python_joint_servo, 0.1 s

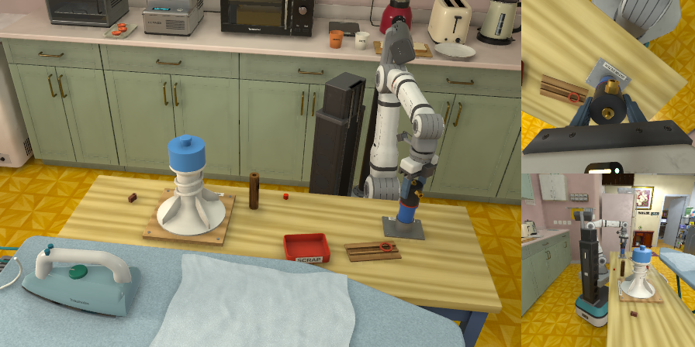R joints 48 -23 116 0 87 -30, 228 -186 151, -1 0 -100, 31 95 0, 54. Torso joints 161. Base. Camera 623 -1416 1028, -52 64 -57, 77 64 2
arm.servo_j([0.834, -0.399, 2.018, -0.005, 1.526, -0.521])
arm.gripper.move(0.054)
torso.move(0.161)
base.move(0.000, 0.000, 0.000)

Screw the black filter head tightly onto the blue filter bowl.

arm.servo_j([0.833, -0.409, 2.022, -0.005, 1.521, 0.013])
arm.gripper.move(0.044)
